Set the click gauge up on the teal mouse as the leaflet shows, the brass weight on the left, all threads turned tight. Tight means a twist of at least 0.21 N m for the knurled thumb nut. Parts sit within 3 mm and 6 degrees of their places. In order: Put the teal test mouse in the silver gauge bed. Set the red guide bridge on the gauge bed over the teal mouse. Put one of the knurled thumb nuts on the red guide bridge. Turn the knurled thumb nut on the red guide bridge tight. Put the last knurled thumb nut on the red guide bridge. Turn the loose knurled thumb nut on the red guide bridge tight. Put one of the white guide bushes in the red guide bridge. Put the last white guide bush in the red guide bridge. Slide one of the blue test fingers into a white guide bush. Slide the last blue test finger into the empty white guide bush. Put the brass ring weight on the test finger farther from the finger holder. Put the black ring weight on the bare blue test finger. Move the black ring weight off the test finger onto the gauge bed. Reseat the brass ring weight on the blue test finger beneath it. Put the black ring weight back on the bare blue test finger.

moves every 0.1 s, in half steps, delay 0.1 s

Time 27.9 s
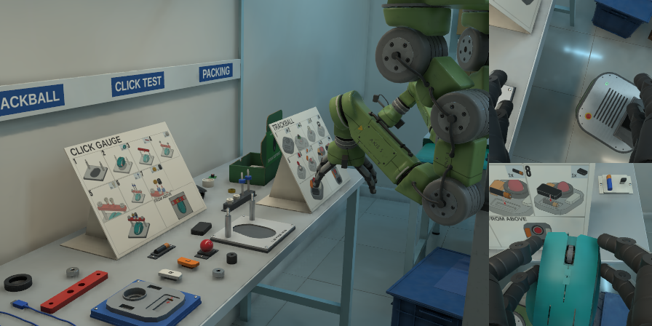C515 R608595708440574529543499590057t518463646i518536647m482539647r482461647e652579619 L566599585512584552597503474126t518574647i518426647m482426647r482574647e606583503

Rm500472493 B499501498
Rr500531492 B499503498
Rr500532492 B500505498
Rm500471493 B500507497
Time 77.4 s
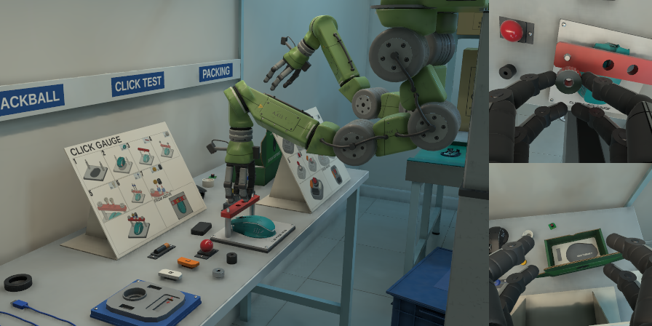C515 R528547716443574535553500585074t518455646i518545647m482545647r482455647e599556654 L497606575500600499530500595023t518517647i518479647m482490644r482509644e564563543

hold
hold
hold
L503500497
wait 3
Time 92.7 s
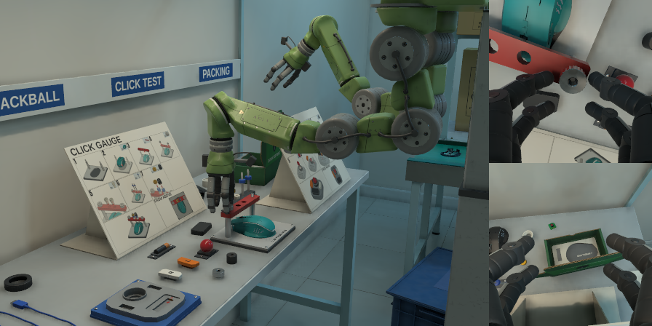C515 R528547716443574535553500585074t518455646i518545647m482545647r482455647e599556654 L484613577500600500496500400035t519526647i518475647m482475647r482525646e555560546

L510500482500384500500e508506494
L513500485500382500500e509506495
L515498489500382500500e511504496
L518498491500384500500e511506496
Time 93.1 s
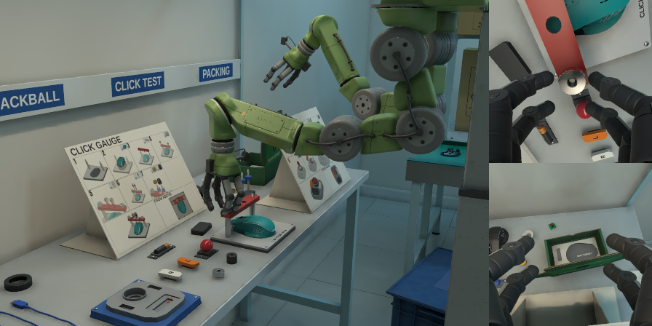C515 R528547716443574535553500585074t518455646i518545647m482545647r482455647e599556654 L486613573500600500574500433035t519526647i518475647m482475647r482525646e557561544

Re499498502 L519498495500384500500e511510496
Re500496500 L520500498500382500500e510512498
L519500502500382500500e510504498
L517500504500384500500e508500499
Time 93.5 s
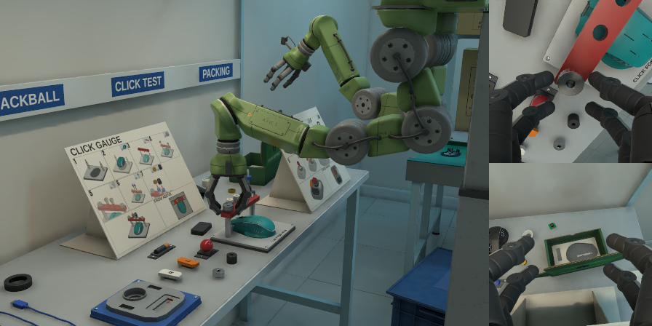C515 R528547716443574535553500585074t518455646i518545647m482545647r482455647e599556654 L490613572500600500597500524035t519526647i518475647m482475647r482525646e561563543

L516498508500384500500e504502501
L514498511500382500500e503502503
L509498515500382500500e499498504
L506500515500392500500e496494505
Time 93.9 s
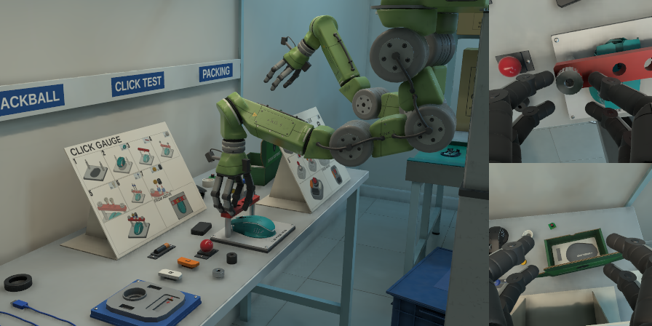C515 R528547716443574535553500585074t518455646i518545647m482545647r482455647e599556654 L493613574500600500554500584035t519526647i518475647m482475647r482525646e562563543

L505500509501432498500
L503498503500474500500
L503498497500496500500
L503500497
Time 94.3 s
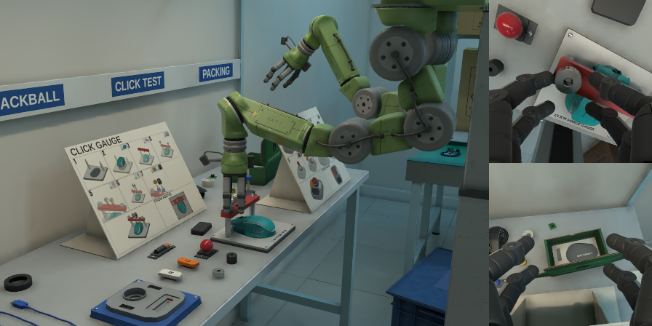C515 R528547716443574535553500585074t518455646i518545647m482545647r482455647e599556654 L493613577500600500504500600035t519526647i518475647m482475647r482525646e562562544

Lt500497500i500503500m500503500r500498500
Lt500495500i500505500m500505500r500495500
Lt500495500i500505500
Lt500495500i500505500m500505500r500495500
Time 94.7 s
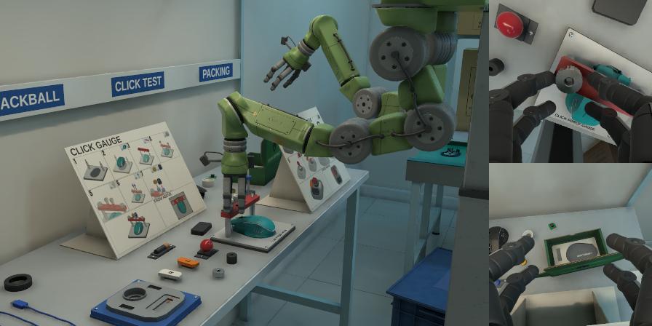C515 R528547716443574535553500585074t518455646i518545647m482545647r482455647e599556654 L493613576500600500504500600030t519523647i518477647m482477647r482524646e562562544

Lt500495500i500500499m500505500r500495500
Lt500497499i500505498m500504499r500496499
Lt500490495i500518493m500515494r500485494
Lt500483492i500529488m500524488r500476488
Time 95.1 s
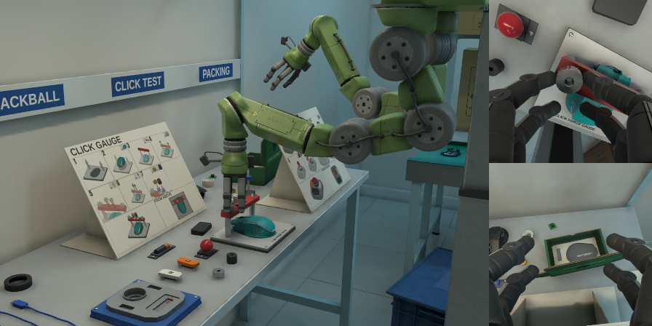C515 R528547716443574535553500585074t518455646i518545647m482545647r482455647e599556654 L493613576500600500504500600024t519519647i518478646m482482646r482518646e562562544

L501498498500508500500t500483492m500522489
L499498492502548501500t500482493i500529488m500514494r500486494
L496498486502592501500t500483493i500527489m500511495r500489496
L494496485500614500500i500525490m500510496r500490496
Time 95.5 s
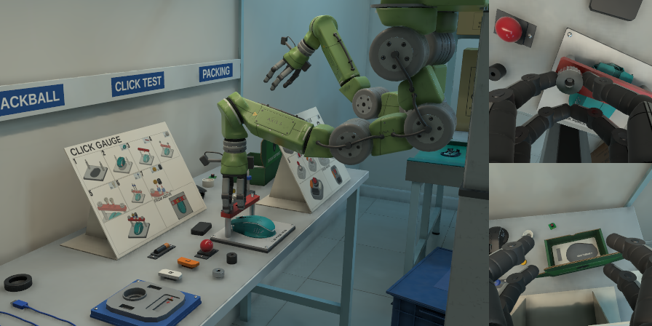C515 R528547716443574535553500585074t518455646i518545647m482545647r482455647e599556654 L493613576501600500519500598021t519517646i518481646m482495641r482506641e562563544

L490498487500616500500t500484494i500524490m500509496r500491496
L486498489502618501500t499486495i500522492m500507497r500493497
L484498492502618501500t499488496i500520493m500505498r500495498
L483498496500618500500t500488496i500518494m500504499r500497499
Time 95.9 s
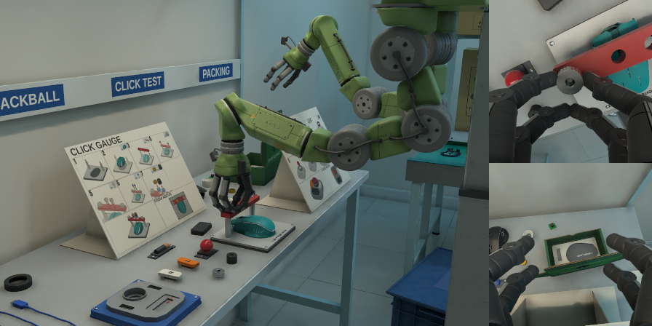C515 R528547716443574535553500585074t518455646i518545647m482545647r482455647e599556654 L491613572500600500586500550021t519518646i518481646m482494642r482506642e561566543

L482498500500618500500t500489496i500515494m500502499r500498499
L483498504500618500500t500490497i500513496m500501500r500500501
L484498507502616501500t500491497i500511497m500499501r500501501
L485498511502616501500t500492497i500510497m500498501r500502501
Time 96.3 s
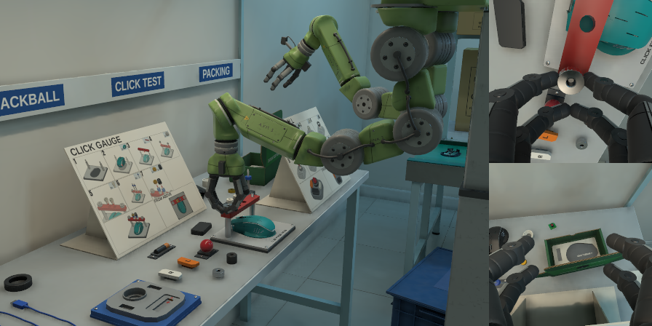C515 R528547716443574535553500585074t518455646i518545647m482545647r482455647e599556654 L487613572500600500594499466021t518519647i518481646m482494643r482507643e557569545

L489498514500618500500t500492497i500508497m500497500r500503500
L492498516500618500500t500493498i500506498m500496501r500504501
L495498519500618500500
L500498518502618501500t500491497i500509497m500501500r500499500e491504511
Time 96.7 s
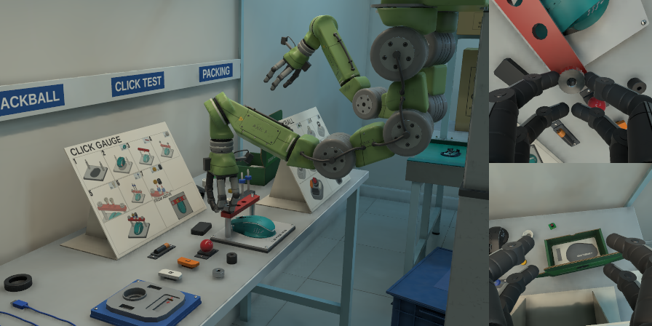C515 R528547716443574535553500585074t518455646i518545647m482545647r482455647e599556654 L485613575500600500535499406022t518520647i518481647m482491643r482510643e553572547

Re496504505 L505498519503616500500t500489496i499511497m500504499r500497499e496496507
L509498518500616500500e501496506
L510498516500616500500t500490496m500502499e502500504
L514498514503616500500i499510497e506502502
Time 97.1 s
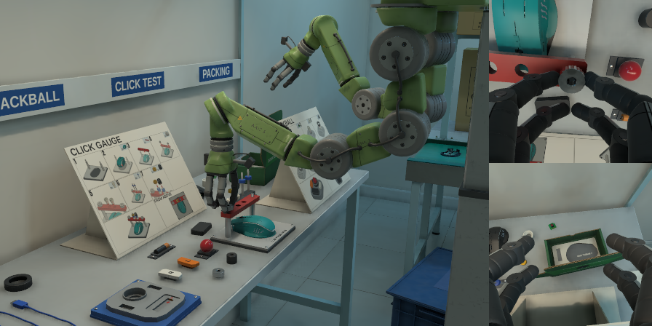C515 R528547716443574535553500585074t518455646i518545647m482545647r482455647e599557654 L485613578500600500450500413022t519519647i518481647m482492643r482509643e552572548

L517498511503618500500t500492497i499509497m500498500r500501500e509500502
L518498507500618500500i499509497e510500500
Re500502500 L519498502500616500500e513496497
Re499504502 L518498500502618501500t499490497i499512496m500501500r500499500e515498494
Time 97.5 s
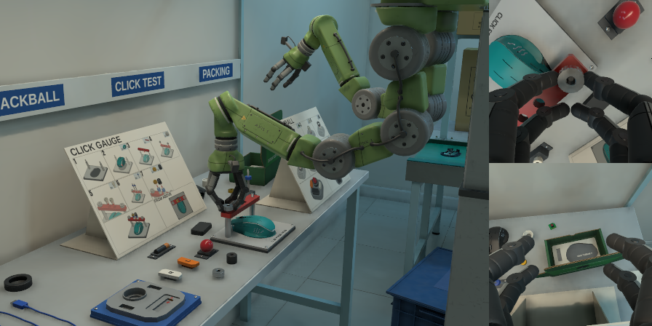C515 R528547716443574535553500585074t518455646i518545647m482545647r482455647e599556654 L488613581501600500402500482022t519519647i518481647m482492643r482509643e554572548

Re499504502 L519498495502618501500t499489496i499513495m500503499r500497499e515500494
L518498491500616500500i499515495e512504495
L515498489500616500500t500491496i499514495r500499499e508510496
L511498486500618500500t500492497i499513495m500499500
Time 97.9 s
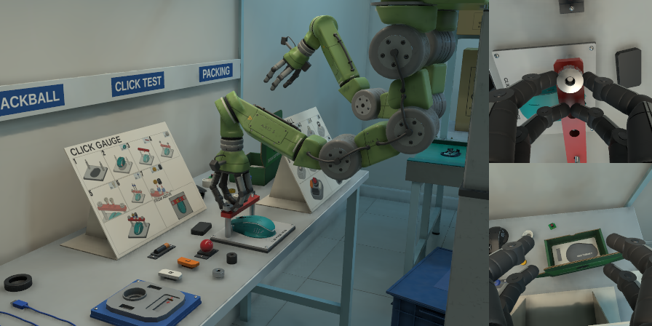C515 R528547716443574535553500585074t518455646i518545647m482545647r482455647e599557655 L492613580500600500423500564022t518518646i518480647m482493643r482507643e558572547

L510498485500610500500t500494498i500509497r500501500
L506498489500570500500t500498499i500504499m500499500
L501498496t500501500i500500501
L501498498500504500500t500502500i500499500m500499500r500501500
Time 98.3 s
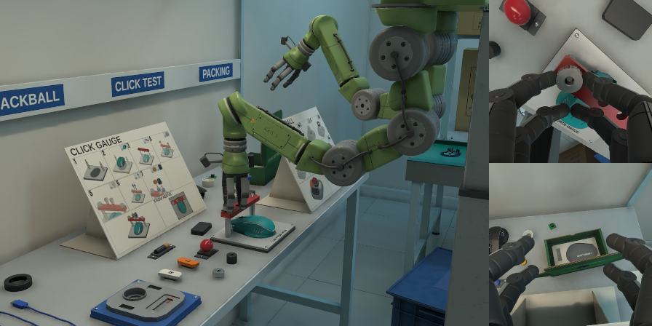C515 R528547716443574535553500585074t518455646i518545647m482545647r482455647e598557655 L493613577500600500485500599023t519518646i518479647m482492643r482508642e559576546

L501498498t500502500i500499499m500498500r500502500
Lt500503500i500498499m500497500r500503500
Lt500506500i500495499m500491501r500509501
Lt500505500m500488503r500512503
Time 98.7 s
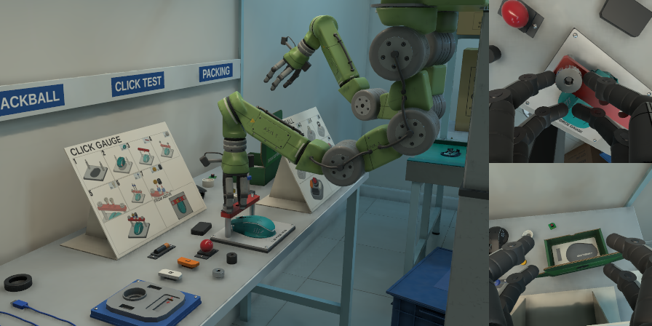C515 R528547716443574535553500585074t518455646i518545647m482545647r482455647e598557655 L493613577500600500487500599028t519521646i518477647m482490643r482510643e559576546

Li500498500m500488503r500512503
Lm500491503r500509503
L501498498500492500500i500501500
L498498506500452500500m500497501r500503501
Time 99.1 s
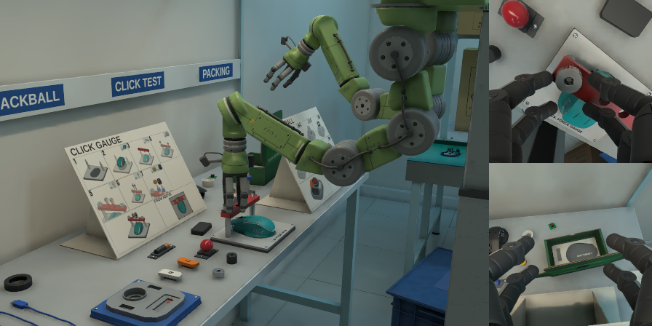C515 R528547716443574535553500585074t518455646i518545647m482545647r482455647e598557655 L493613577500600500486500599036t519525646i518474647m482477646r482523646e559575546

L495500512500408500500m500498500
L494500513500386500500
L490500512502384501500r500501500
L488500508500384500500
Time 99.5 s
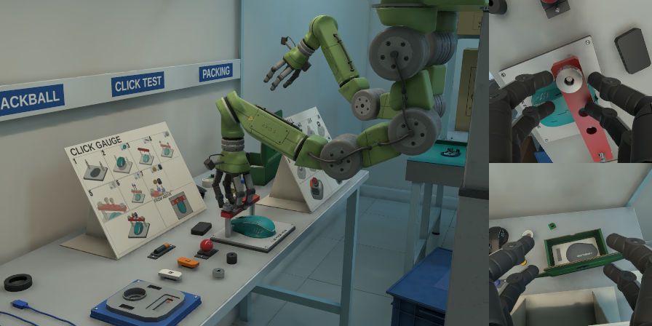C515 R528547716443574535553500585074t518455646i518545647m482545647r482455647e598557655 L491613580500600500421500561035t519525646i518474647m482475646r482525646e558571547

L486498504500384500500
L483498502499382502500
L484498497499384502500
L485498493500384500500
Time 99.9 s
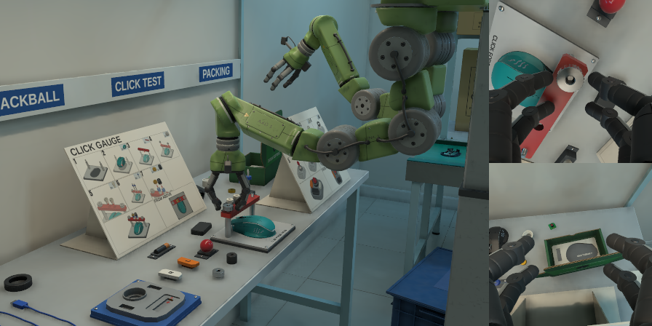C515 R528547716443574535553500585074t518455646i518545647m482545647r482455647e598557655 L488613581500600500401500489035t519525646i518474647m482475646r482525647e556567547

L486498491500384500500e490486500
L489500488500382500500
L490500484500382500500
L494498482500384500500
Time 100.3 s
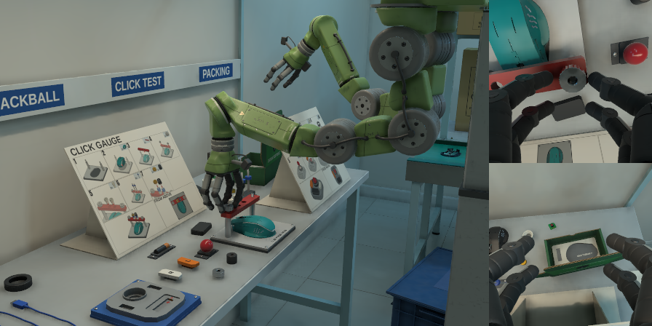C515 R528547716443574535553500585074t518455646i518545647m482545647r482455647e598557655 L485613579501600500445500417035t519525646i518474647m482475646r482525647e554563547

L498498480499384502500
L502498481499384502500e505492494
L505498481500384500500e505506494
Re501496498 L510500482500384500500e508510494
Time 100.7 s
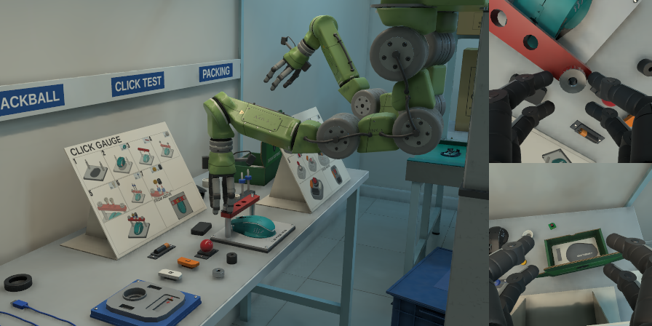C515 R528547716443574535553500585074t518455646i518545647m482545647r482455647e598557655 L485613575500600500528500404035t519525646i518474647m482475646r482525647e555559546

L513498485500384500500e511506493
L516500487500384500500e512506495
L516500490500384500500e511508496
L518498494500382500500e514508496
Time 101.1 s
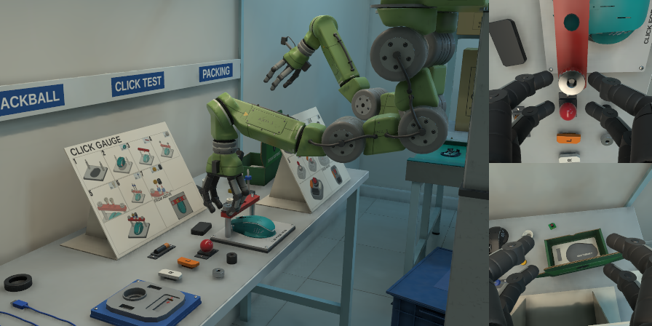C515 R528547716443574535553500585074t518455646i518545647m482545647r482455647e599557655 L487613572500600500595500470035t519525646i518474647m482475646r482525647e558562544

L518498500500382500500e513504497
L519498502500384500500
L519500505500384500500
L516500508500382500500
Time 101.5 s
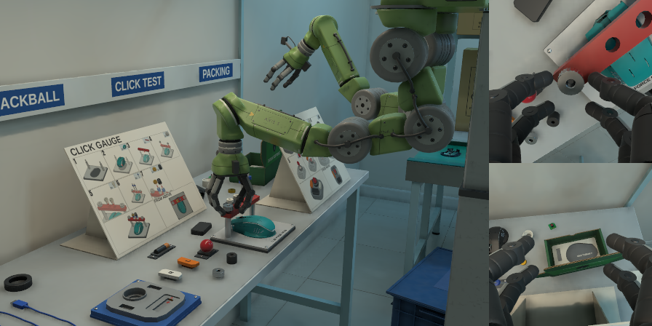C515 R528547716443574535553500585074t518455646i518545647m482545647r482455647e599557655 L491613573500600500590500544035t519525646i518474647m482475646r482525647e561561543

L514498511500382500500
L509498515500384500500
L506500515500392500500
L504500508500432500500
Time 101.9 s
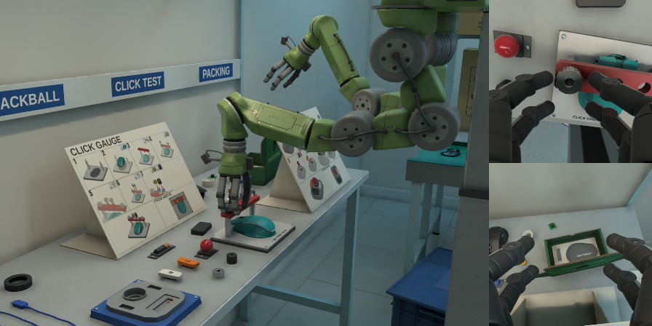C515 R528547716443574535553500585074t518455646i518545647m482545647r482455647e598557655 L493613576500600500515500599035t519525646i518474647m482475646r482525647e563557543

L503500503500474500500
hold
hold
Lt500498500i500503500m500502500r500497500
L501498498t500496500i500505500m500505500r500495500
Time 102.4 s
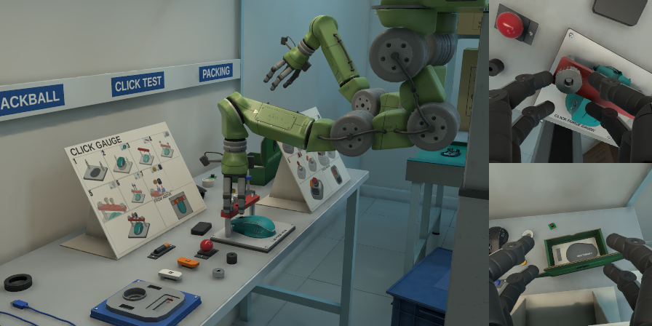C515 R528547716443574535553500585074t518455646i518545647m482545647r482455647e599557655 L493613576500600500504500600035t519525646i518474647m482475646r482525647e563557544

Lt500496500i500505500
Lt500496500i500505500m500505500r500495500
Lt500496500i500500499m500505500r500495500
Lt500496500i500500499
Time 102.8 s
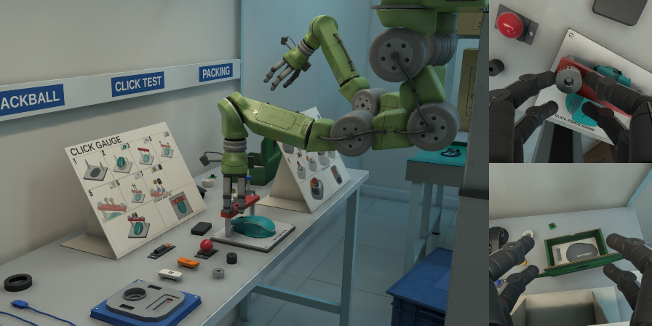C515 R528547716443574535553500585074t518455646i518545647m482545647r482455647e598557655 L493613576500600500504500600027t519521646i518477647m482479646r482521647e563557544

Lt500498499i500507498m500504498r500496498
Lt500490496i500520494m500515494r500484494
Re499498502 L503498497500508500500t500482492i500531487m500526487r500474487e497512500
L499498492501548498500t500481491i500532485m500525487r500475487
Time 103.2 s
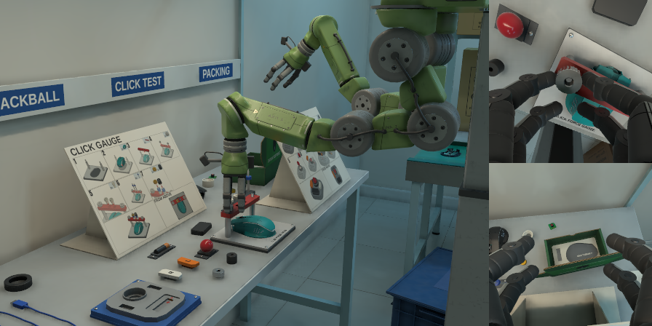C515 R528547716443574535553500585074t518455646i518545647m482545647r482455647e598557655 L493613576500600500504500600023t519518646i518479646m482486645r482514645e563557544

L496498486502592501500t500480492i500532486m500517492r500483492
L494498485502614501500t500482493i500528488m500513494r500487494
L490498487500618500500t500483493i500526489m500512495r500488495
L486498489500618500500t500485494i500524490m500510496r500491495
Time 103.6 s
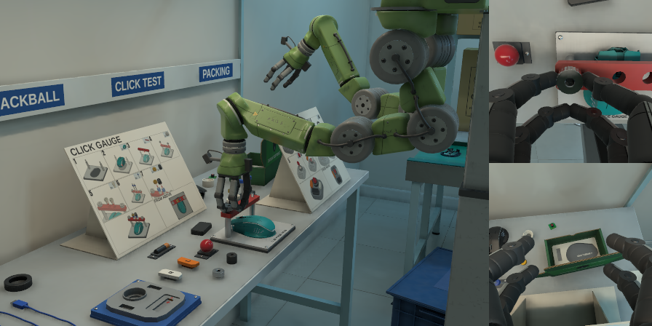C515 R528547716443574535553500585074t518455646i518545647m482545647r482455647e599557655 L493613574500600500557500582021t519517646i518480646m482494642r482505642e562561543

L484498492500618500500t500487495i500521492m500507497r500493497
L483498496502618501500t500489496i500519494m500505498r500495498
L482498500502618501500i500517495m500503499r500497499
L483498504500618500500t500490496i500515495m500502499r500498499
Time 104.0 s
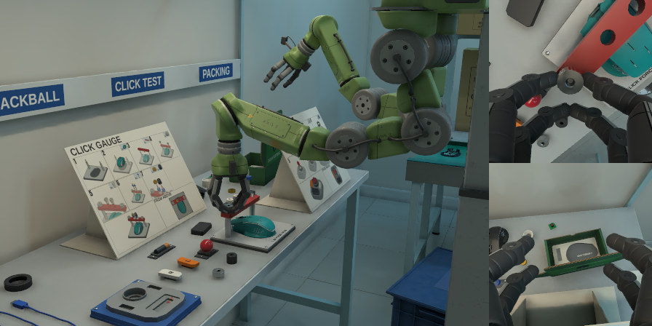C515 R528547716443574535553500585074t518455646i518545647m482545647r482455647e599557655 L489613572500600500600500509021t519518646i518481646m482494642r482506642e559565544

L484498507500618500500t500491497i500513496m500501500r500499500
L485498511502618501500i500512496m500500501r500500499
L489498514502618501500t500491497i500511496r500501500
L492498516500618500500t500491497i500510497m500499500
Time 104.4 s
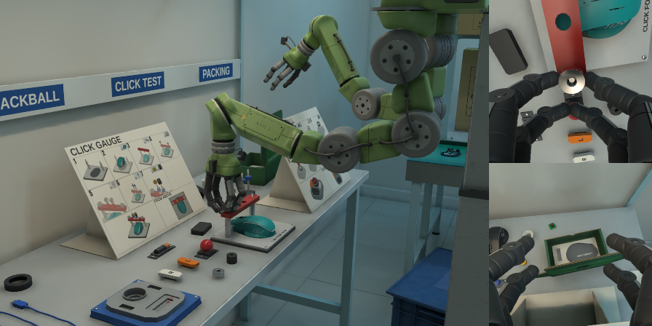C515 R528547716443574535553500585074t518455646i518545647m482545647r482455647e599557655 L486613573500600500571500430022t519520647i518481647m482493643r482507643e555568545

L496498517500618500500t500492497i500509497
L500498518502616501500
L503498518502618501500
L506498518500618500500t500490497i500511497m500502500r500499500
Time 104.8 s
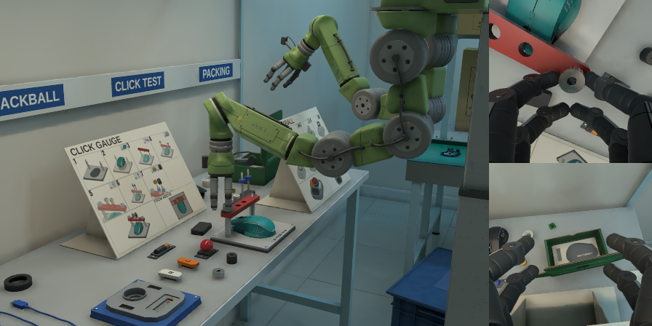C515 R528547716443574535553500585074t518455646i518545647m482545647r482455647e599557655 L484613577500600500492500400023t519520647i518481647m482492643r482507643e553571547

L510498516500616500500t500488496i500512496m500503499r500497499e501502506
L514498514500616500500e506496502
L517498511502618501500t499490497e510500500
L518498507503618500500t499491497i500511496m500501499r500499500e510502500
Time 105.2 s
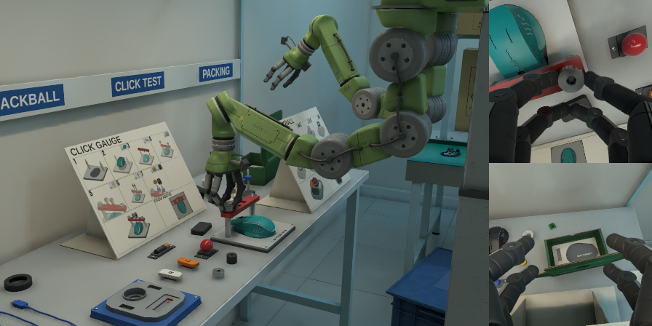C515 R528547716443574535553500585074t518455646i518545647m482545647r482455647e599556654 L487613580500600500412500452022t519519647i518481647m482493643r482507643e554572548

L520498504500616500500t499492497i500510496m500499500r500501500e511500499
L518498500500616500500t500493498i500510497r500502501e511500496
L518498497500618500500i500509497m500498501
L518498491500618500500i500510497
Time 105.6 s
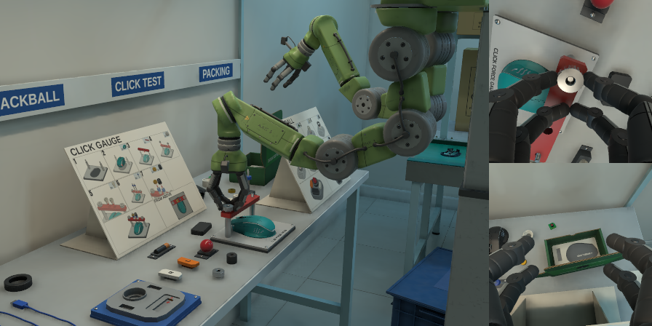C515 R528547716443574535553500585074t518455646i518545647m482545647r482455647e599556654 L490613581500600500403500525023t519519647i518480647m482492643r482507643e556572547

L515498489500618500500m500499500
L511498486500616500500t499494498m500499500r500501500
L510498485500608500500t500496498i500507498
L506498489501568498500t500499499i500503499
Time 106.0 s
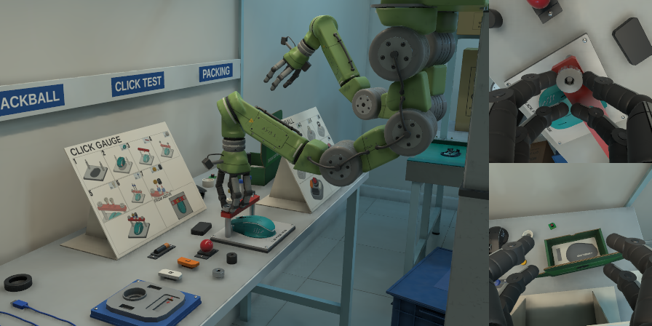C515 R528547716443574535553500585074t518455646i518545647m482545647r482455647e599556654 L493613578500600500457500591023t519518647i518479647m482491644r482508644e558576546

L503498497501526498500t500501500i500500499
Lt500501500i500499500m500499500r500501500
Lt500502500i500499500m500498500r500502500e507484498
L501500498t500503500i500499500m500497500r500503500
